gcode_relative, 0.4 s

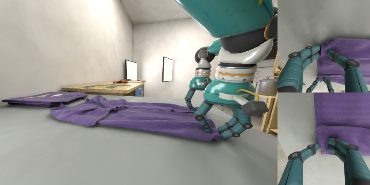R 414 -481 19, 1 2 -100, 68 74 2, 17, tips 0 -17 144, 12 18 145, -12 17 145. L 287 -346 20, 16 -18 -97, 71 70 -1, 18, tips 0 17 144, 12 -18 146, -12 -19 145. Base. Head -28 10. Camera 178 -44 168, 87 -46 -17, -47 -88 0

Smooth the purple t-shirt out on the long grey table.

T1 G91 G1 X2.3 Y2.8 Z-0.1 A0.0 B0.0 C0.0 S11.2
T1 M100 (thumb) 0.0 5.3 -1.7
T1 M100 (index) 0.0 -4.0 -1.0
T1 M100 (middle) 0.0 -3.6 -1.1
T2 G91 G1 X2.4 Y2.7 Z-0.1 A0.0 B0.0 C0.0 S0.0
T2 M100 (thumb) 0.0 -25.2 -11.5
T2 M100 (index) 0.0 20.5 -8.2
T2 M100 (middle) 0.0 21.1 -7.7
